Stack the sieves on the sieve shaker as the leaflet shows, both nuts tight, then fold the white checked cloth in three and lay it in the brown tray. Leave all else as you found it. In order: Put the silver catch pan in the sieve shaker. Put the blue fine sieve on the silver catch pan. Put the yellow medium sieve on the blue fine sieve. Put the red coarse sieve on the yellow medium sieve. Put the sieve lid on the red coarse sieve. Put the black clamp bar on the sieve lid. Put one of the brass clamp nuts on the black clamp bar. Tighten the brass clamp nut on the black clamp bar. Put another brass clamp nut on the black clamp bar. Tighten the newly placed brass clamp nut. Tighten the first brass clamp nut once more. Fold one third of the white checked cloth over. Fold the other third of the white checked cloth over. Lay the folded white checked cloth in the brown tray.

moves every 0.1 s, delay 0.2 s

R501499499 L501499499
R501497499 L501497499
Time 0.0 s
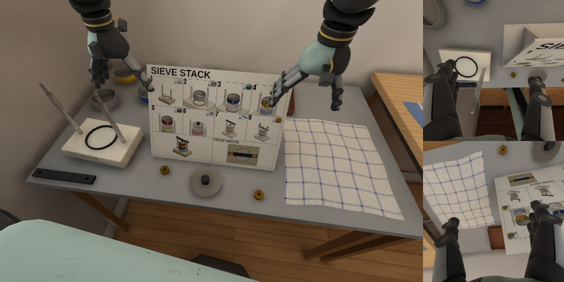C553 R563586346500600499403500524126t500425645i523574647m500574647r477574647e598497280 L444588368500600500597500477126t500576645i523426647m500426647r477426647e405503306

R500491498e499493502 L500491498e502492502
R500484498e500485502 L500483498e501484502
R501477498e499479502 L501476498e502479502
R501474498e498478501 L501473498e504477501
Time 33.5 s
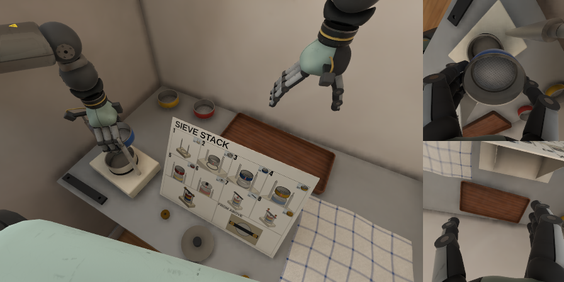C553 R563586346500600499403500524126t500425645i523574647m500574647r477574647e598497280 L427630355500600500480500598096t500559645i523449646m500445646r477449646e381538301

L501507495
hold
hold
hold
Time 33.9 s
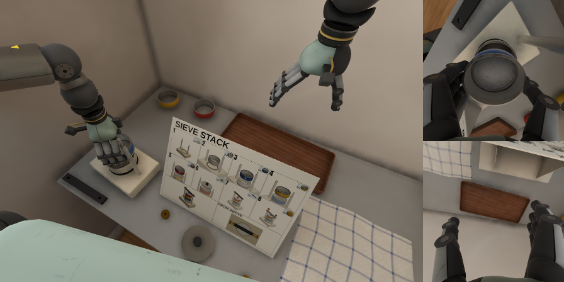C553 R563586346500600499403500524126t500425645i523574647m500574647r477574647e598497280 L426638348500600500481500598096t500559645i523449646m500445646r477449646e378543298

L494505499500501500500
L490511499
L493512499
L498510499
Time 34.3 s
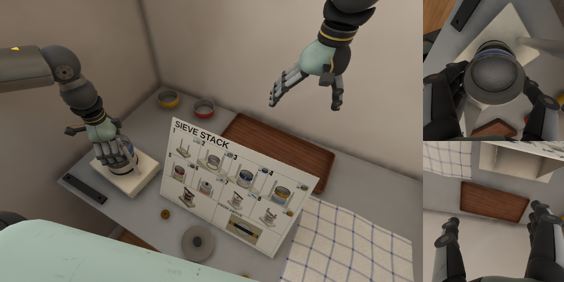C553 R563586346500600499403500524126t500425645i523574647m500574647r477574647e598497280 L424640348500600500482500598096t500559645i523449646m500445646r477449646e377543298

L500508499
L501507499
L501504499e500505502
hold
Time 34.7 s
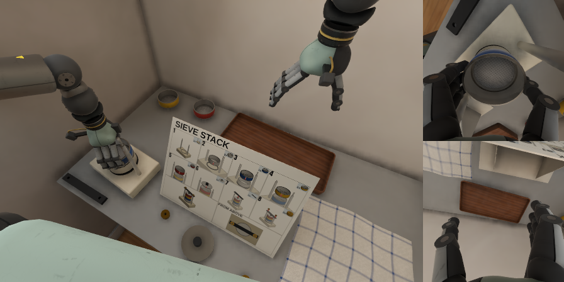C553 R563586346500600499403500524126t500425645i523574647m500574647r477574647e598497280 L423645348500600500482500598096t500558645i523449646m500445646r477449646e377545298

hold
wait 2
Lt500491501i500505500m500507500r500505500
L501498499t500498500i500501500m500501500r500501500
Lt500501500i500499500m500499500r500499500
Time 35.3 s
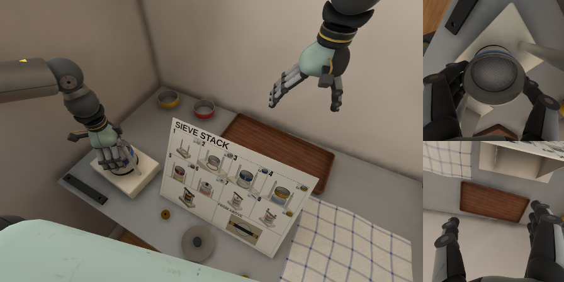C553 R563587346500600499403500524126t500425645i523574647m500574647r477574647e598497280 L423646348500600500482500598097t500559645i523449646m500444646r477449646e377547298

hold
Lt500501500i500499500m500499500r500499500
Lt500501500i500499500m500499500r500499500
Lt500504500i500496500m500496500r500496500
Lt500507500i500490500m500493500r500491500
Li500489500m500493500r500489500
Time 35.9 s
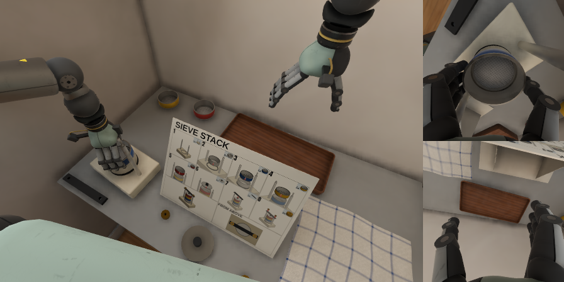C553 R563587346500600499403500524126t500425645i523574647m500574647r477574647e599497280 L424646348500600500482500598101t500561644i523447646m500442646r477447646e377547298

Lt500503500m500496500
Lt500500501i500497500m500499500
L501499499r500499500
hold
hold
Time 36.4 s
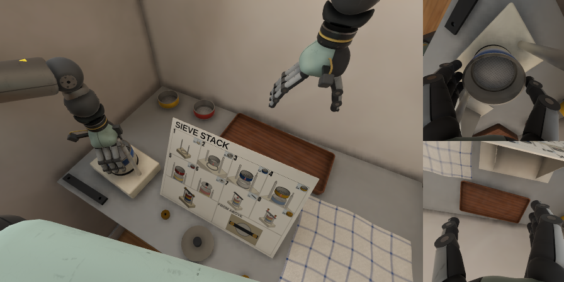C553 R563587346500600499403500524126t500425645i523574647m500574647r477574647e599497280 L424646348500600500482500598113t500566645i523436646m500436646r477436647e377547298

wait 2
L501484499
L501468502
L502457513
L502455526
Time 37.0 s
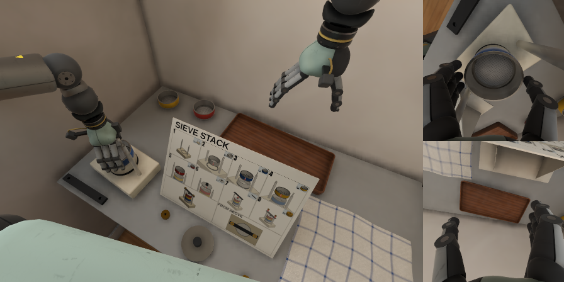C553 R563587346500600499403500524126t500425645i523574647m500574647r477574647e599497280 L424642348500600500482500598113t500566645i523436646m500436646r477436647e377546298

L504471543e524477527
L505490556
L504504560
L505511559
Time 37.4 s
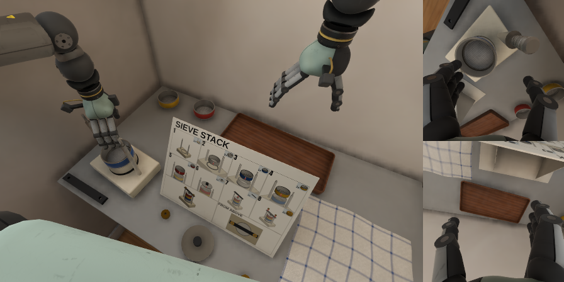C552 R563586346500600499403500524126t500425645i523574647m500574647r477574647e599497281 L425627363500600500482500598113t500566645i523436646m500436646r477436647e382539303

L505515558
L504518557
L503529546
L503540535
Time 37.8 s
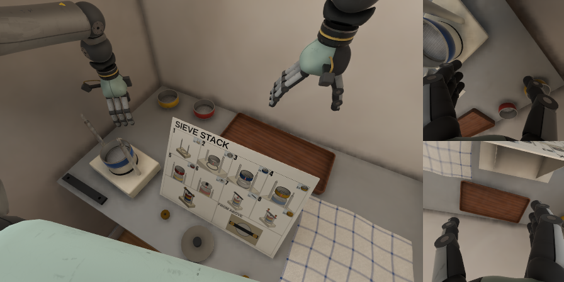C553 R563586346500600499403500524126t500425645i523574647m500574647r477574647e598497280 L427632389500600499482501598113t500566645i523436646m500436646r477436647e400537320

L501540518
L500531505
L499518499
hold
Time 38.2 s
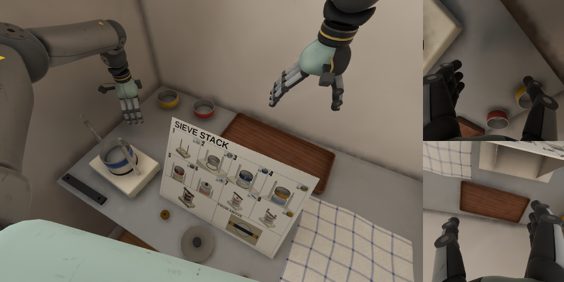C553 R563586345500600499403500524126t500425645i523574647m500574647r477574647e598497279 L427648402500600499482501598113t500566645i523436646m500436646r477436647e419548331

L500499497
hold
B500501499
B504508491
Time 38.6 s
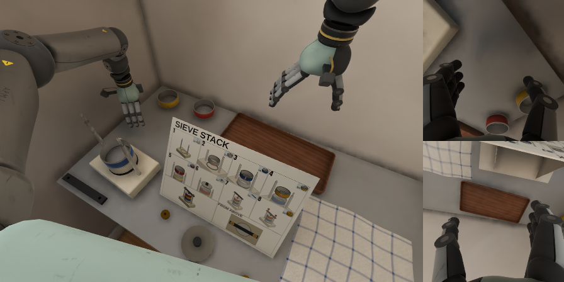C553 R563586345500600499403500524126t500425645i523574647m500574647r477574647e598497280 L427651403500600500482500598113t500566645i523436646m500436646r477436647e420551332

B512520476
B520533460
B526543449
B528546445
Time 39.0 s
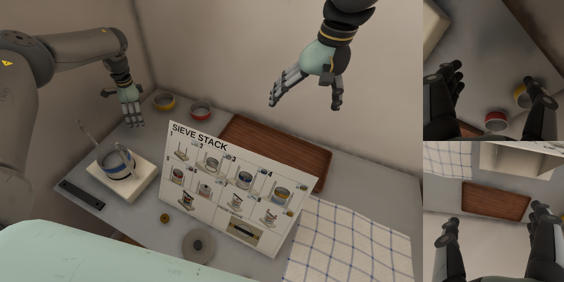C552 R562586346500600499403500524126t500425645i523574647m500574647r477574647e597497282 L427650404500600501481500598113t500566645i523436646m500436646r477436647e418552331

B528545446
B525540452
B518529464
B510516479
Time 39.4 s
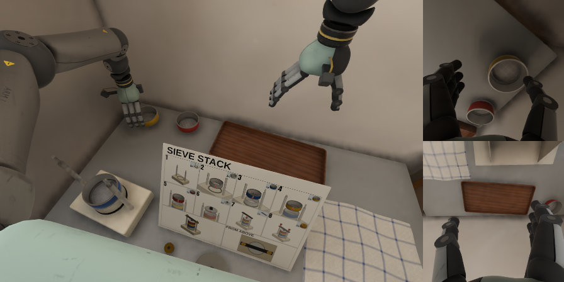C553 R563586345500600498403501524126t500425645i523574647m500574647r477574647e600497279 L428651402501600500482501598113t500566645i523436646m500436646r477436647e421552328

hold
hold
hold
hold
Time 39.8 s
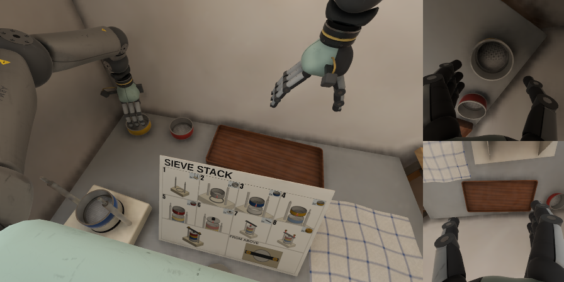C553 R563586345500600499403500524126t500425645i523574647m500574647r477574647e599497278 L428651402500600500482500598113t500566645i523436646m500436646r477436647e419551331

hold
hold
hold
hold
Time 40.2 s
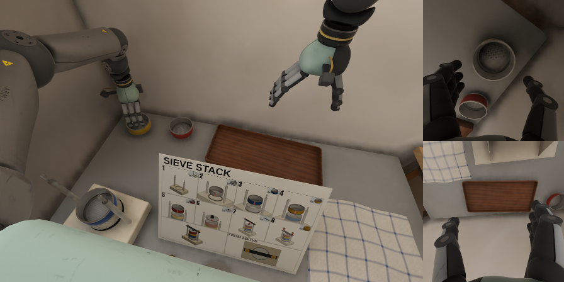C553 R563586346500600499403500524126t500425645i523574647m500574647r477574647e598497280 L427651403500600500481500598113t500566645i523436646m500436646r477436647e420551332

hold
hold
L499493497
L497490497
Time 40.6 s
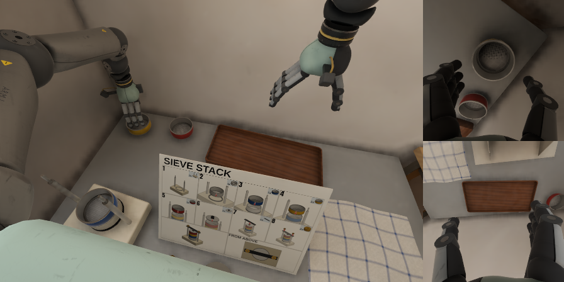C553 R563586345500600499403500524126t500425645i523574647m500574647r477574647e598497280 L427651403500600500482500598113t500566645i523436646m500436646r477436647e419551332

L497496497500499500500
L499505497
L500506497
L501502498
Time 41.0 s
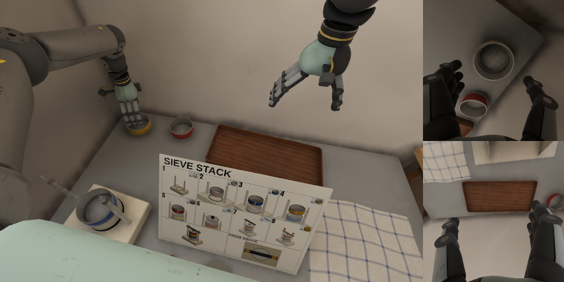C553 R563586345500600499403500524126t500425645i523574647m500574647r477574647e598497280 L426649402500600500481500598113t500566645i523436646m500436646r477436647e418550332

hold
hold
L497514497t500498500i500501500m500502500r500501500
L495531496501500501500t500496501i500502501m500503501r500502501e505527502
L496537497t500499500i500502500m500502500r500501500e509530502
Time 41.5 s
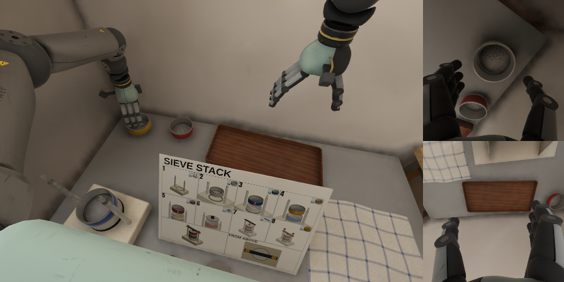C553 R563586345500600499403500524126t500425645i523574647m500574647r477574647e598497280 L426651402500600500481500598113t500566645i523436646m500436646r477436647e418551332

L498532498t500496500i500505500m500504500r500504500
L500517498t500494499i500508500m500507500r500507500
Lt500491499i500510500m500510500r500510500
L501498498t500491500i500505500m500505500r500504500
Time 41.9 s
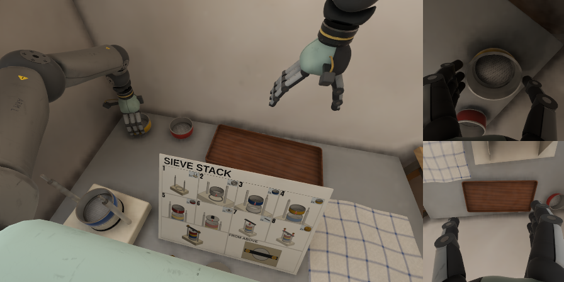C553 R563586346500600499403500524126t500425645i523574647m500574647r477574647e598497280 L425665401500600500481500598107t500564646i523439647m500439647r477438647e421561332

Lt500504500i500505500m500499500r500504500
Lt500501501i500501500m500503501r500501500
Lt500493501i500504500m500507501r500504500
Lt500484502i500507501m500510501r500507501
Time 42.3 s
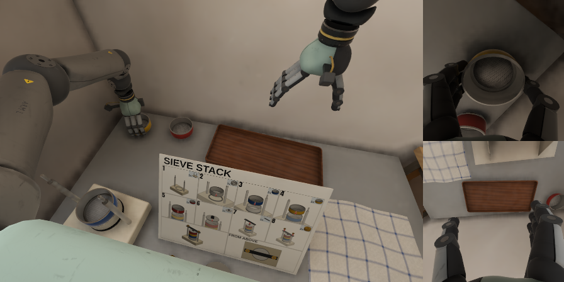C553 R563586345500600499403500524126t500425645i523574647m500574647r477574647e598497280 L425667401500600500481500598099t500559645i523447647m500442646r477446647e421562332

Lt500483501i500508500m500511500r500508500
R501499496 L501496497t500482500i500511500m500514500r500510500
R503497484501500500500 L503484496
R506495470 L508470494500501500500
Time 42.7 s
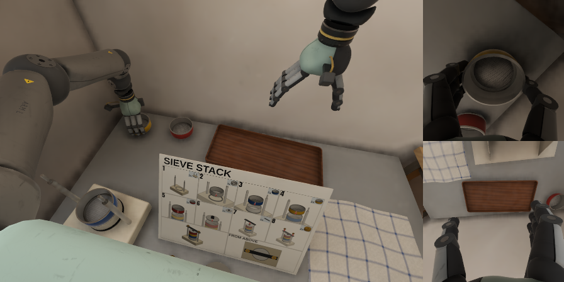C553 R563586345500600499403500524126t500425645i523574647m500574647r477574647e598497280 L425666401500600500481500598097t500558646i523449647m500444647r477448647e421562332

R509492454 L522463486500504500500
R511490443e532494465 L536464478500506500500
R512490439e531495461 L545467473500507500500
R511491440e529498461 L548470472500508500500
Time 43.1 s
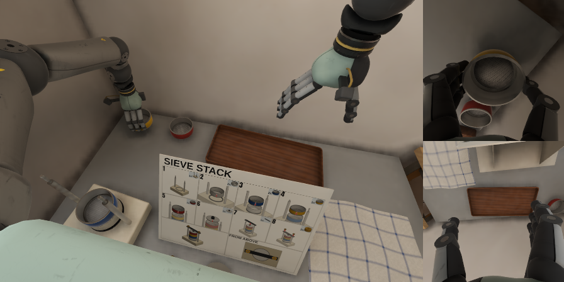C553 R565583331500600500403500524126t500425645i523574647m500574647r477574647e607495271 L431655397500600500485500599096t500558645i523449647m500444646r477449647e416555330

R511491441e528501460 L551471472500509500500
R511492445e525504462 L550471472499508500500
R508493455e519505469 L550471472499508499500e513479503
R506495467e512504477 L551470471499509499500e517476504
